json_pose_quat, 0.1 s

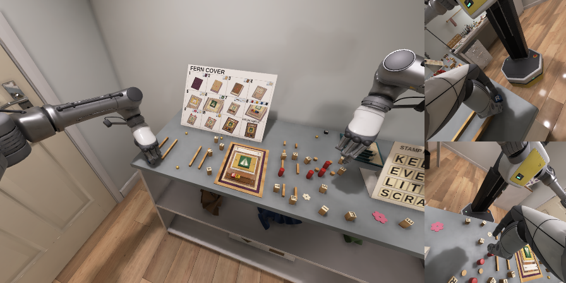R 494 -425 152, 0 0 -100, -70 71 0, 10, tips 16 32 134, 16 70 135, 7 47 81, -11 44 71. L 616 249 17, 0 0 -100, 73 68 0, 11, tips 15 -31 134, 16 -70 136, 7 -47 80, -11 -43 71. Base. Head -1 41. Camera 140 -2 533, 75 -1 -66, -1 -100 0
{"right": {"position": [0.494, -0.425, 0.152], "rotation": [0.000, -0.381, 0.925, 0.001], "gripper": 0.010, "thumb": [0.016, 0.032, 0.134], "index": [0.016, 0.070, 0.135], "middle": [0.007, 0.047, 0.081], "ring": [-0.011, 0.044, 0.071]}, "left": {"position": [0.616, 0.249, 0.017], "rotation": [0.000, 0.399, 0.917, 0.001], "gripper": 0.011, "thumb": [0.015, -0.031, 0.134], "index": [0.016, -0.070, 0.136], "middle": [0.007, -0.047, 0.080], "ring": [-0.011, -0.043, 0.071]}, "base": [0.000, 0.000, 0.000], "head": [-0.012, 0.722]}

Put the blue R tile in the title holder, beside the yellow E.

{"right": {"position": [0.495, -0.425, 0.152], "rotation": [0.000, -0.381, 0.925, 0.000], "index": [0.017, 0.069, 0.135], "middle": [0.007, 0.046, 0.080]}, "left": {"position": [0.616, 0.249, 0.016], "gripper": 0.006, "thumb": [0.016, -0.035, 0.135], "index": [0.017, -0.063, 0.136], "ring": [-0.011, -0.044, 0.071]}}
